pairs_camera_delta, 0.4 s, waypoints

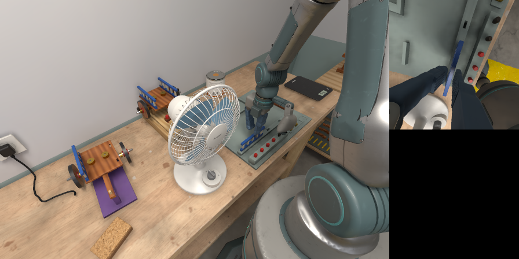R 247 4 773, 4 72 70, 64 51 -57, 16. Base. Camera 658, -4 -71 -70

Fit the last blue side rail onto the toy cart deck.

position x=+1 y=+43 z=+41 | base forward=+0 left=+0 turn_left=+0.0
